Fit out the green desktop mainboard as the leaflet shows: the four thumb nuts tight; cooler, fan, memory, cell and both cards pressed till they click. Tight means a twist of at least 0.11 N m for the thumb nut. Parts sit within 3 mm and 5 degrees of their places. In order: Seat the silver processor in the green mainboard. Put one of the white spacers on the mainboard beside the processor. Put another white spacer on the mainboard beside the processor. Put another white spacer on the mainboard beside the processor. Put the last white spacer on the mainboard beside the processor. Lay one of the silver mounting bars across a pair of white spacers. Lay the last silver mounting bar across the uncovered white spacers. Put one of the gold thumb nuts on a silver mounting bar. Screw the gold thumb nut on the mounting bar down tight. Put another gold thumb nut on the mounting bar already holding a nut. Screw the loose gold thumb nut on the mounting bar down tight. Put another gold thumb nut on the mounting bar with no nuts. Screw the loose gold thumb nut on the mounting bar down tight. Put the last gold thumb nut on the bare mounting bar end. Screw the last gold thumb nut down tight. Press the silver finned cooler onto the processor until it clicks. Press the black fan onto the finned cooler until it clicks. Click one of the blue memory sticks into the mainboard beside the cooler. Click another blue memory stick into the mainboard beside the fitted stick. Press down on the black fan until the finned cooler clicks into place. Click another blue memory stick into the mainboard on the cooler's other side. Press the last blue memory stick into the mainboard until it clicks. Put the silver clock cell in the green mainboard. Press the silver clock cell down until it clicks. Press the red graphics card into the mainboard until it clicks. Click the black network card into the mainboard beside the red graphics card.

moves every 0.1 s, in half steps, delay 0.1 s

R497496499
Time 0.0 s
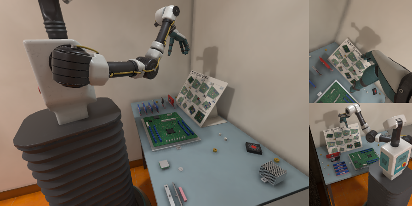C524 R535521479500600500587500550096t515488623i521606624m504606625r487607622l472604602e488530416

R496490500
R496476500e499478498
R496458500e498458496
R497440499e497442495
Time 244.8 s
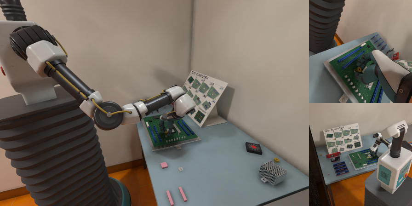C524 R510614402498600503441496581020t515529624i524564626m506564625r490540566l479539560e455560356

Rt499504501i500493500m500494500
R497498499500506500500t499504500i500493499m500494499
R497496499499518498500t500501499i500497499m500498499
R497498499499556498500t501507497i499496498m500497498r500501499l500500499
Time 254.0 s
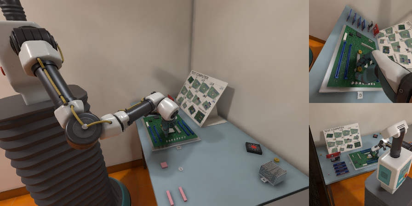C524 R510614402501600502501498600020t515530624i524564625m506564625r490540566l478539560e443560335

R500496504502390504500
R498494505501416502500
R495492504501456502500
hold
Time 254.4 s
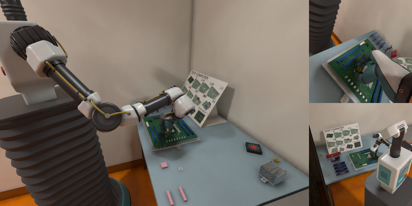C524 R510614403499600503443497582020t515530624i524564625m506564625r490540566l478539560e454560354

hold
hold
hold
R498498501t500502500i500498500m500498500
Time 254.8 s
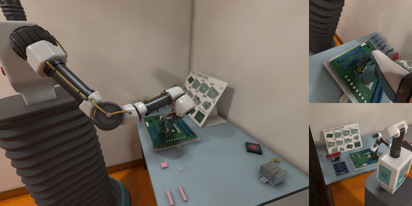C524 R510614402498600503441496581020t515530624i524564625m506564625r490540566l478539560e455560355

R498498501500502500500t500504500i500496500m500495500
R498498501500504500500t500504500i500495500
R497496499499514498500t500504500i500495500m500495500
R497498499499548498500t500499500i500495500m500499500
R497498499500584500500t500501500i500499500
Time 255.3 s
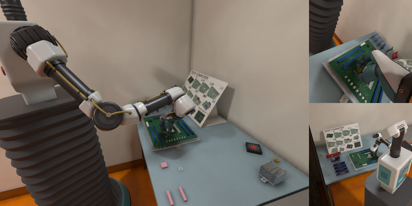C524 R510614403498600503444496583013t515532624i524560625m506560626r490540566l478539560e454560354

R495498498500602500500t501506498i499497499m500497498r500500499l500500499
R497496499500602500500t501513496i498495497m500494497r500500497l501500497
R498496501502600499500t502515495i498493497m499491496
R497496504502596499500i498492497r500500497l501501497
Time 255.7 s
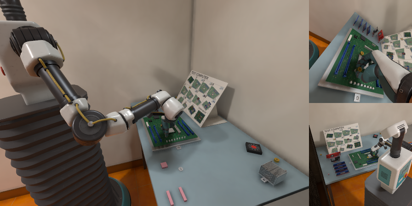C524 R510614402500600502501498600010t515535624i524559625m506560626r490540565l479539559e444560337

R497496504501596497500r500500497l501501497
R497496504501596497500t501512496r500500497
R499496503499600498500r500500497l500500498
R499496503499604498500r500500497l500500498
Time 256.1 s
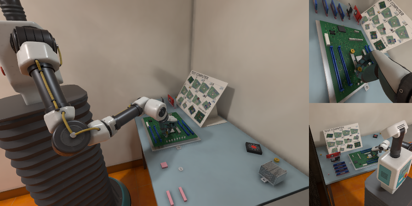C524 R510614402502600503561497579008t515535624i524559625m505559625r490540561l479540555e431566333

R499496503499608498500
R499496503499610498500t500513496r500501498l500501498
R501496502498614501500
R501496502498614501500
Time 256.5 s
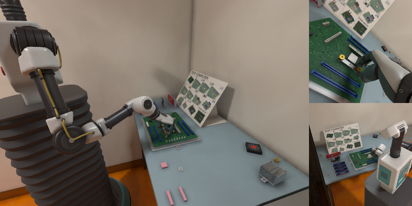C524 R510614403504600502598496521009t515535624i524559625m505559625r491540558l479540552e418577352

R501496502497616499500r499501499l500501499
R500496500497614499500t499512496i499494498m501494498
R500494500498614501500r499501499
R500494500498614501500r500501499
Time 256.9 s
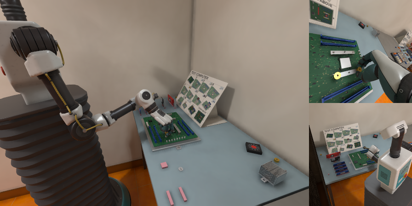C524 R510614403503600499585497447009t515535624i524558625m506558625r490542557l478541551e418580376

R500494500498608501500t501510497i499495499m499495498
R498494501497574499500t503504499i499498499m499498499
R498494501497528499500t505499501i500501500m500501500r500499500
R497496499500466500500t505497500i500504500m500503500
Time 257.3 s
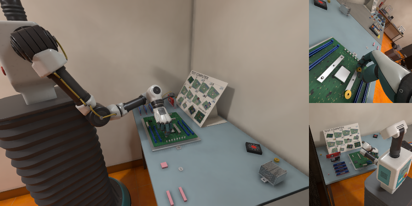C524 R510614403501600497532496405009t510535624i524558625m506559626r490542556l478542551e431574390

R497496499501420502500t503496500i500505500m500504500
R495498498500392500500
R495498498500386500500t500498500i500502500
R497498499502386499500m500502500r500499502l500499501
